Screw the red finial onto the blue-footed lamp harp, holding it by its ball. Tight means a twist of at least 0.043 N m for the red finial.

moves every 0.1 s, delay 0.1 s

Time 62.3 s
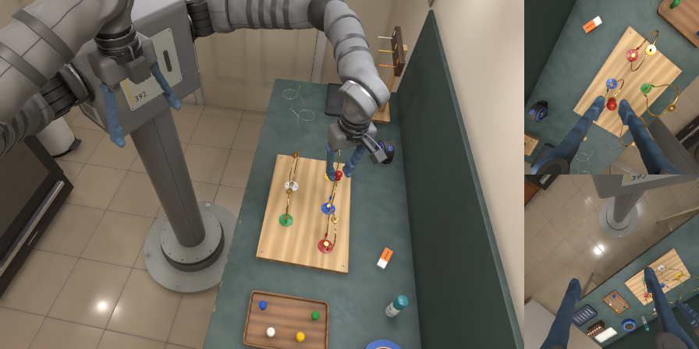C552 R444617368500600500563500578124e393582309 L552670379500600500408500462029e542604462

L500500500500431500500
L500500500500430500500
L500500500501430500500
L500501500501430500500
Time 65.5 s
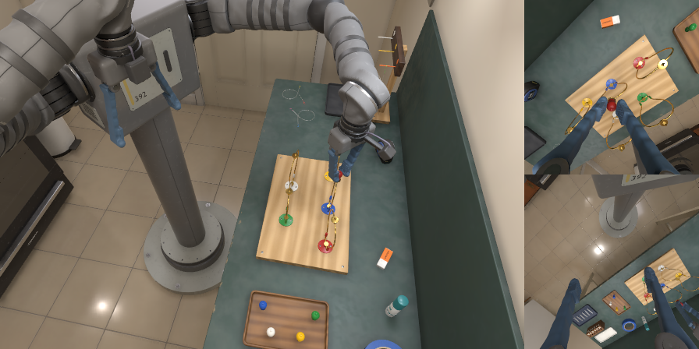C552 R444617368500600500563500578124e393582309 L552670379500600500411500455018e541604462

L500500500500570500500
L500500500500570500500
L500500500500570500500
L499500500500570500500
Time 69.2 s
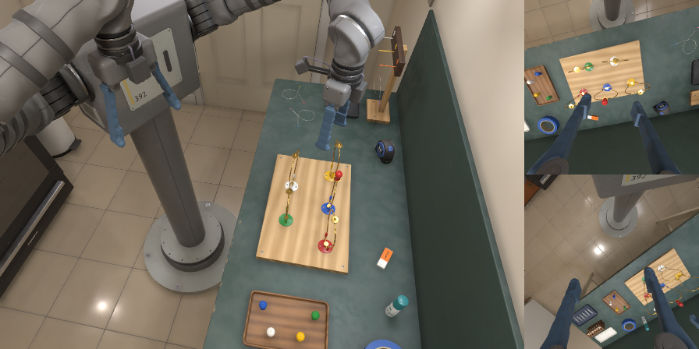C552 R444617368500600500563500578124e393582309 L543643389500600500552500585080e536580472

hold
hold
hold
hold
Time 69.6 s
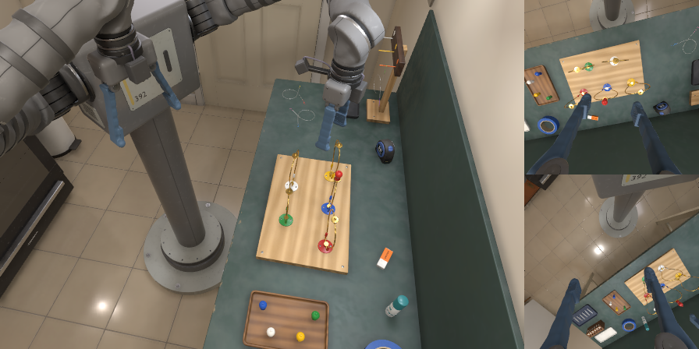C552 R444617368500600500563500578124e393582309 L543643389500600500552500585080e536580472

done
